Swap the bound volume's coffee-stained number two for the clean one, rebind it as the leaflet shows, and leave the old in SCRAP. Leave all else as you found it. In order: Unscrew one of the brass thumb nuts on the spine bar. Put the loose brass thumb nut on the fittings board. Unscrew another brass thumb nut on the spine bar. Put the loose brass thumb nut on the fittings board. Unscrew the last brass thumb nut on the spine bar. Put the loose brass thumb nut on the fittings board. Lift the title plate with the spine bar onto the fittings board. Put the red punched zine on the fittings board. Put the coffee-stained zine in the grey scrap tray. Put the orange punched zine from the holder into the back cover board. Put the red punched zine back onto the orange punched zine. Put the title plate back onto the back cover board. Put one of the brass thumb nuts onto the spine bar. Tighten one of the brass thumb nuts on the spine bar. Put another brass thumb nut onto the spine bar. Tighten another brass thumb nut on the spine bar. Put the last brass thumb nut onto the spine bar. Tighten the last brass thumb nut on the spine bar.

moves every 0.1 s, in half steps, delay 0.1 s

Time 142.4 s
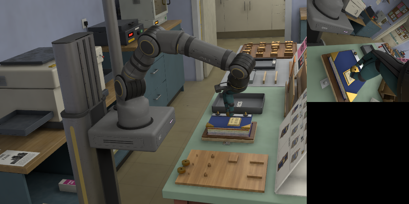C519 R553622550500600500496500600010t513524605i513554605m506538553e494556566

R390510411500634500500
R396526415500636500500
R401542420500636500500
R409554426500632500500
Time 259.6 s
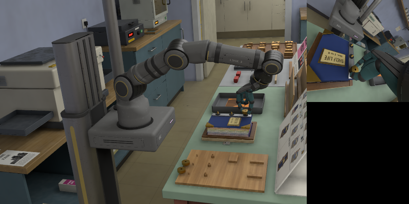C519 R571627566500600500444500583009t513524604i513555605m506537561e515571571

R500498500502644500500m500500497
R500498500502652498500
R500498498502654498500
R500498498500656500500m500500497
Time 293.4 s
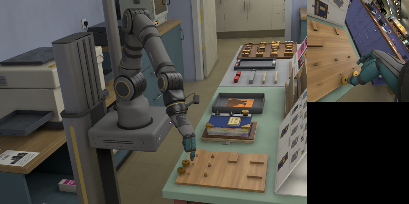C519 R514631500500600502525502403031t513509605i512569605m505537562e482542587

R471526469
R485514483498488500500
hold
hold
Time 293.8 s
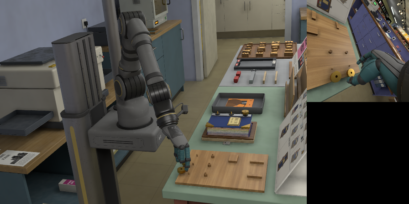C519 R509635495500600500536500407031t513509605i512569605m505537562e479543580

hold
hold
R496508504t500502500i500498500
R494516508t500505500i500495500
R494524508i500495500
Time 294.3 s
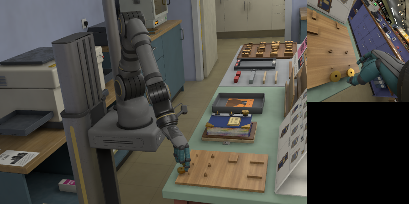C519 R509635495500600500537500407031t513510605i512569605m505537562e478543580

R496526504t500504500i500495500
R500520500t500504500i500495500
R500512500t500504500i500495500
Rt500504500i500496500
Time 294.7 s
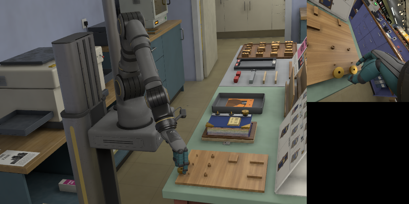C519 R508639496500600500537500407023t513515605i512563605m505537562e478544578

Rt500505500i500496500
Rt500505500i500496500
Rt500505500i500496500
Rt500505500i500495500
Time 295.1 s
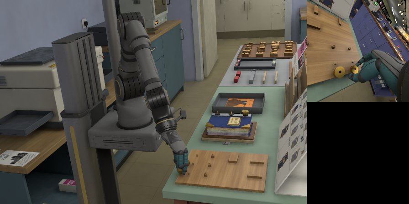C519 R508640496500600500537500407015t513520605i513558605m505537562e478544578

Rt499505500i500495500
Rt500501500i500499500
Rt500506498i501494498m500500499
Rt501511496i502489496m500500497
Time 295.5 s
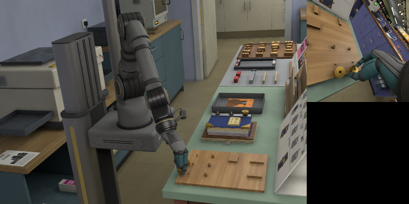C519 R508640496500600500537500407011t513522605i512556606m505537562e478544578

Rt501514496i502487496
R502498500500498500500m500500497
R504482504500490500500t501514496m500500497
R508466510500478500500
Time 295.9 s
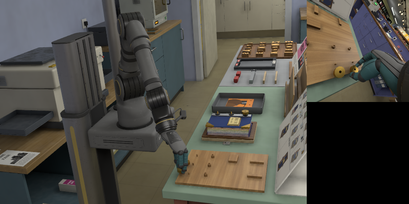C519 R508640496500600500537500407009t513524604i513554605m506537559e478544578

R517452525502448500500i502487496m500500497
R526446537502418500500
R536442550500390500500
R546438558500372498500m500500498
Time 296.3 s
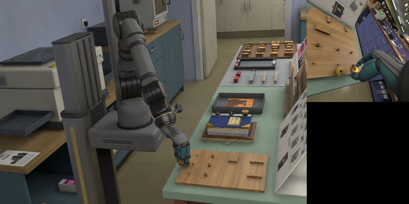C519 R510634499499600501555501417009t513524604i513554605m506537556e473543580

R551440568500362496500
R557446576500358496500
R564462591500358496500m500501498
R572476603502358498500
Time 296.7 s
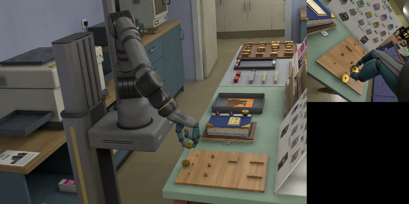C519 R517625509499600500596501472009t513524604i513554605m506537554e470543579

R579490613502358500500
R581496620502358500500
R583500622502358500500
R583500622502360500500
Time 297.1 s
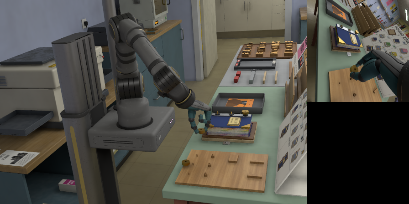C519 R529622525500600499589501546010t513524604i513554605m506538553e472545574

R583500622502360500500
R583500622502360500500
R583500622502360500500
R583498622500362500500
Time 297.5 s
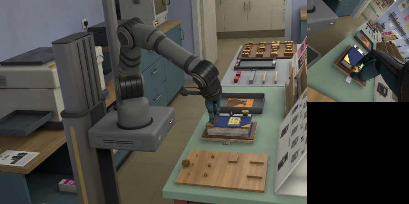C519 R542622544500600500532500595010t513524604i513554605m506538553e481550567

R581500618500366500500
R577500611500374500500
R560506587500394500500
R540514558500418500500
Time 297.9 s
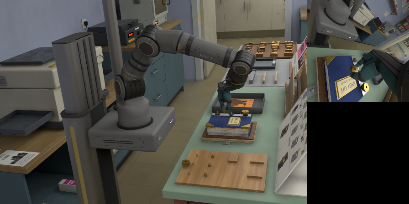C519 R554622563500600500460500592010t513524604i513554605m506538553e496558565

R519516529500446500500
hold
hold
hold
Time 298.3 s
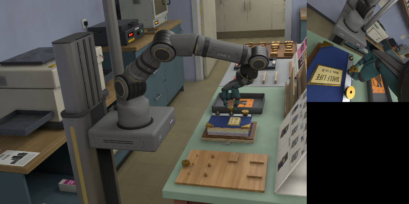C519 R559624570500600500429500571010t513524604i513554605m506538553e505563567

hold
R500502498
R500504498
R500508498
R500508500
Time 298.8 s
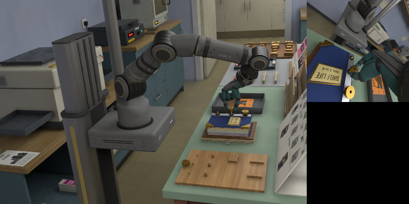C519 R560625570500600500428500570010t513524604i513554605m506538553e505563567

R500508500
R500504500
Rt502513496
hold
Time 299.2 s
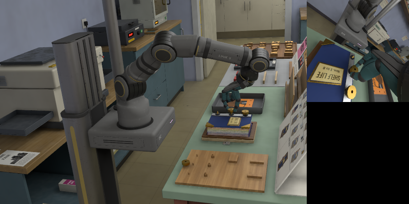C519 R560626570500600500428500570010t513524604i513554605m506538553e505563567

hold
R500500500500504500500
R500502500500508500500
R500504498500518500500
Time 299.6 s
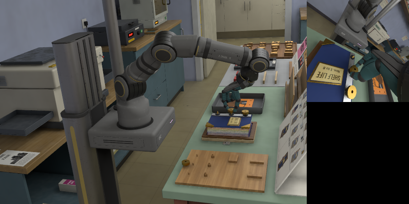C519 R560626570500600500429500570010t513524604i513555605m506538553e505563567

R500504498500530500500
R500504498500554500500
R500502498500578500500
R500502498500606500500
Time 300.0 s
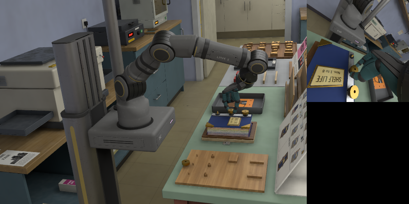C519 R560627570500600500439500579010t513524604i513555605m506538553e504562566

R500500496500626500500
R500500496500640500500
R500500496502646500500
R500500496502648500500
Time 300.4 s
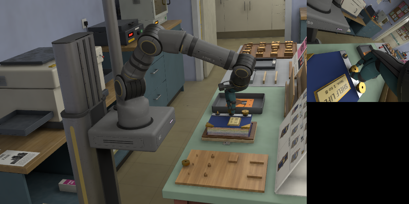C519 R560627570500600499495501600010t513524604i513554605m506538553e494555567

R500500496502648500500
R498502496500648500500
R498502496500648500500
R498502496498648500500
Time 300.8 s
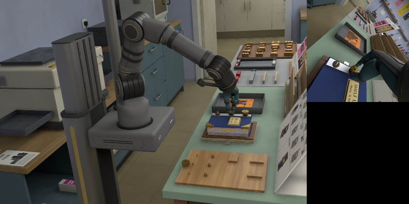C519 R560627570500600501568500573010t513523604i513554605m506538552e482544579

R496502496498646500500
R496502496498630500500
R496500496500612498500
R498498498500598498500e491500572
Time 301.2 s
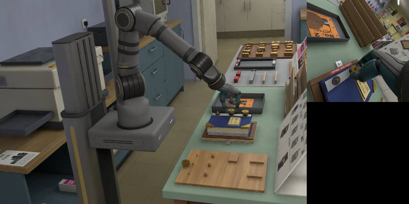C519 R559627570499600500600501503009t513524604i513555605m506538552e475539598

R500496498500596498500
R502498498498600498500
R500500498498610500500e563552671
R500504500500624502500
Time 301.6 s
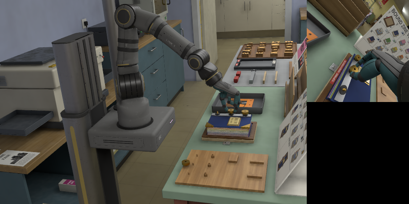C519 R559627570500600501588500452010t513524604i513555605m506538552e475540611

R500508500500636502500
R500508502500644502500
R500506500500646500500
R498504500500648500500
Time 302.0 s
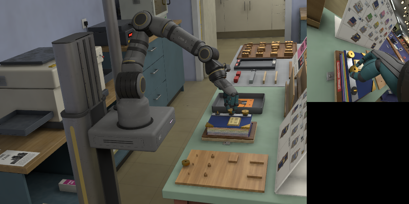C519 R559627570500600501537501407010t513524604i513554605m506538552e489555640

R498502500500648500500
R500502500500648502500
R500502500500648502500
R500502500500648502500e600544412
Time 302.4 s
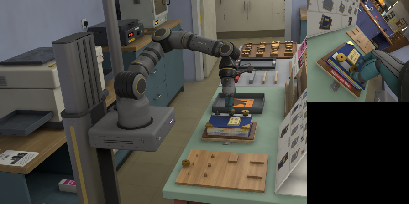C519 R559627570501600501459501409010t513524604i513554605m506538552e507574645

R500502500500642502500e580514397
R500500500500620502500e556488398
R500500500502592500500
R500498500502556500500
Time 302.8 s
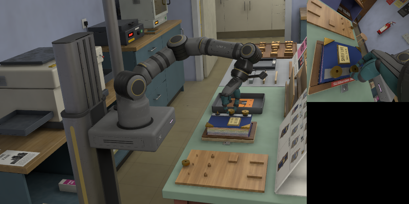C519 R559628570500600499407500463010t513524604i513554605m506538552e521579631

hold
hold
hold
hold
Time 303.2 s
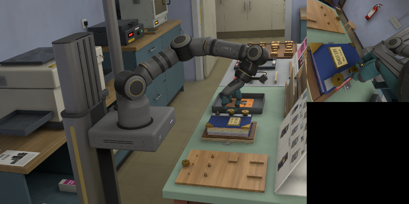C519 R559627570499600500401499487010t513523604i513553605m506538552e523578625

R500500498500496498500t502513497i502489497
R500498498500482498500t501506499i501495499
R502496498500466498500t500499500i499500500
R502496498500440498500i500501500
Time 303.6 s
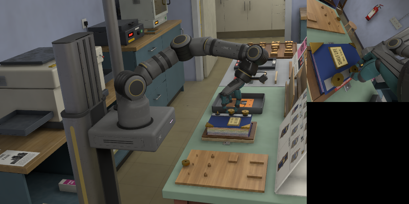C519 R559627570499600500401499483011t513522604i513554605m506538552e523578625

R502496498500416498500t500499500i500502500e454468554
R500496498500392498500t500498500i501502500
R500496500500374500500t500497500i500502500
R500498498500362500500
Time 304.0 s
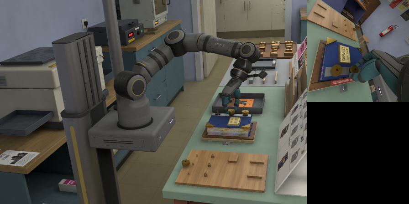C519 R559627570500600500418501443015t513520604i513557605m506538552e517574632

R500498500498354500500e388422543
R500498500498352500500i500501500m500499504
R500498500498352500500i500502500m500498506
R500500500500352500500m500498506
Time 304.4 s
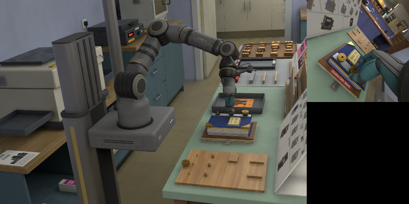C519 R559627570500600501481501402017t513519604i513558605m506537554e502563640

R500500498500354500500m500500505
R500500500500354498500m500501504
R500500500500358498500
R500506500500374498500e423440337
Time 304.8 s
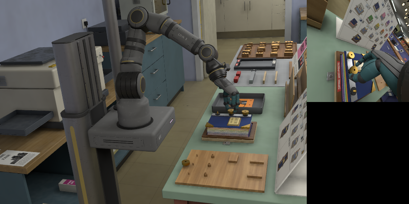C519 R559626570500600500556500417017t513518604i513560605m506537561e484547629

R498512500500392500500
R498512498500408502500
R498508498498412502500m499500501
R500504496498408500500
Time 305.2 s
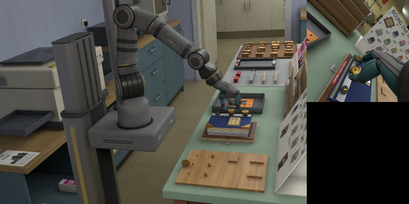C519 R559627571500600501593501463017t513518604i513560605m506537562e473539606

R502500496498402498500
R504498496500390496500
R504498498500376496500
R502498498500364498500
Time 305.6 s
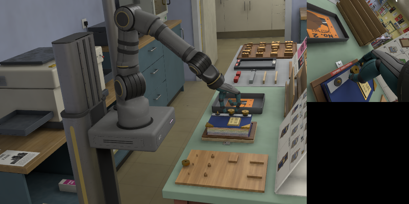C519 R559627570499600500599501515017t513518604i513560605m505537562e475539598

R500498496500358498500e555534394
R500500496500356500500
R498500496502356500500
R500500496502356500500
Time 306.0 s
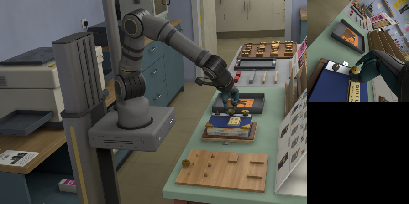C519 R559627571500600500561500579017t513518604i513560605m505537562e483543583

R500500498502356500500
R500500498500356500500
R500500498500356500500
R500500498498366500500
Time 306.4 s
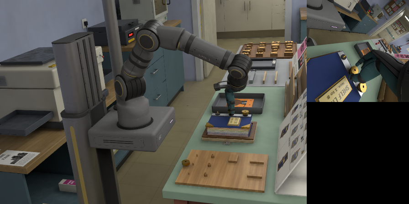C519 R559627570501600500487500599017t513518604i513560605m505537562e495553571

R500500498500382502500
R500500500498414502500
R500500500500448502500
hold
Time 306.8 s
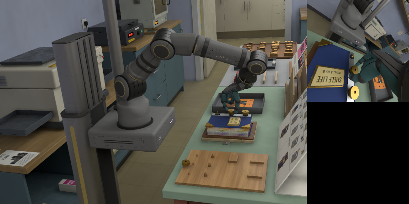C519 R559627570500600501433500574017t513518604i513560605m505537562e505561569

hold
R500498500
hold
hold
Rt500505500i500496500
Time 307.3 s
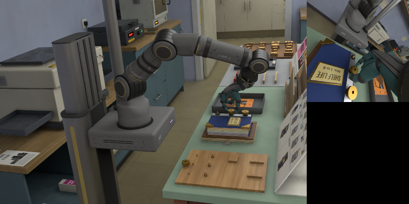C519 R559627570500600501428499570017t513518604i513560605m505537562e506562569

R500500500498502500500
R500500498498504500500i500496500
R500500498500506500500t499502500i500495500
R500500498500512500500t500499500
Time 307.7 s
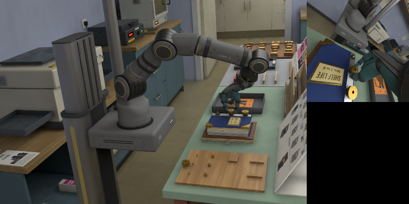C519 R559627570500600500429500570012t513522605i513557605m505537562e506562570

R500500498500518500500t500501500i500499500
R500500500500534500500t501506498i501495498m500500499
R500500498500556500500t501512497i502489496m500500497
R500498500500586498500t501514496i502487496
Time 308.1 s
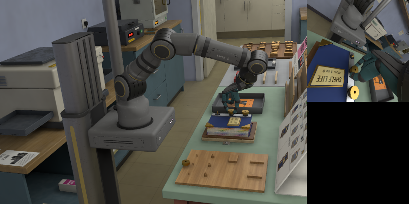C519 R559627570500600500438500578011t513523604i513555605m505537562e505561569

R500498500500614498500
R500498500500636500500m501500497
R500498498502648500500
R500498498502654500500t502513497m500500497
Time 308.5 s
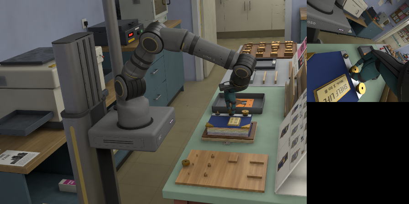C519 R559627570500600499493501600010t512523604i514554605m505537558e497555569

R500498498502656500500
R498498498500656500500t503513497m500500497
R498500498500656500500
R498500498500652500500
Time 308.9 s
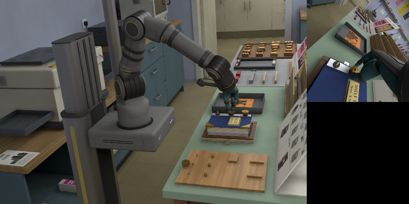C519 R560627570499600500569500572010t512523604i514554605m505537555e485545580

R498500498500648500500t503513496m500501498
R498500498498634500500
R498500500498614498500
R500498500498594498500
